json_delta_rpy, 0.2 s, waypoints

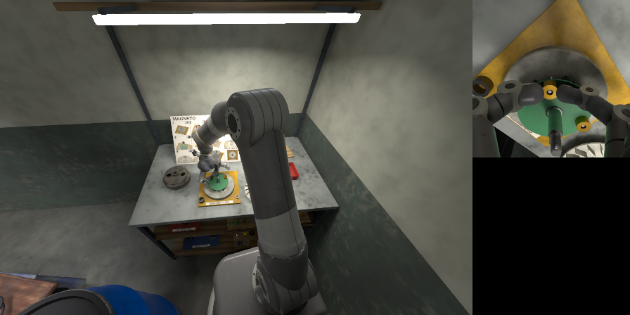R 568 135 68, 0 0 -100, 63 -78 0, 13, tips 0 -21 157, 30 111 168, 0 16 159, -30 111 168. Camera 19 136 752, 69 -18 -70, -25 -97 0

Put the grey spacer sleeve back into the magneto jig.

{"arm": {"position": {"x": -1.1, "y": -0.6, "z": -1.1}, "rotation": {"roll": 0.0, "pitch": 0.0, "yaw": -21.5}, "grip": 0.00, "thumb": {"thumb_x": 0.0, "thumb_y": 13.7, "thumb_z": -8.2}, "index": {"index_x": 0.0, "index_y": -8.0, "index_z": 5.0}, "middle": {"middle_x": 0.0, "middle_y": -23.8, "middle_z": -14.6}, "ring": {"ring_x": 0.0, "ring_y": -8.0, "ring_z": 5.0}}}
